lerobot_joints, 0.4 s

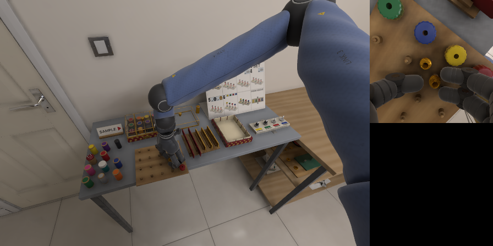R joints 106 6 -115 119 -62 3 -32, 540 108 23, -1 1 -100, -62 -79 0, 21, tips 0 -22 158, 15 21 160, -15 21 160. Torso joints 654. Base. Head 4 43. Camera 139 4 654, 72 5 -69, 7 -100 0
{"j1.pos": 106.3, "j2.pos": 6.3, "j3.pos": -115.5, "j4.pos": 119.3, "j5.pos": -61.5, "j6.pos": 3.2, "j7.pos": -31.9, "grip.pos": 14, "thumb_x.pos": 0.0, "thumb_y.pos": -22.5, "thumb_z.pos": 158.4, "index_x.pos": 15.2, "index_y.pos": 21.3, "index_z.pos": 159.8, "middle_x.pos": -15.2, "middle_y.pos": 21.1, "middle_z.pos": 160.0, "t1.pos": 654.0, "forward.pos": 0.0, "left.pos": 0.0, "turn_left.pos": 0.0, "pan.pos": 4.2, "tilt.pos": 43.3}

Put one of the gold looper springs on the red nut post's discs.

{"j1.pos": 106.1, "j2.pos": 6.3, "j3.pos": -115.6, "j4.pos": 119.4, "j5.pos": -61.5, "j6.pos": 2.8, "j7.pos": -31.7, "grip.pos": 13, "thumb_x.pos": 0.0, "thumb_y.pos": -19.5, "thumb_z.pos": 158.5, "index_x.pos": 15.2, "index_y.pos": 19.4, "index_z.pos": 159.7, "middle_x.pos": -15.2, "middle_y.pos": 19.2, "middle_z.pos": 160.0, "t1.pos": 654.1, "forward.pos": 0.0, "left.pos": -0.1, "turn_left.pos": 0.0, "pan.pos": 4.1, "tilt.pos": 43.2}
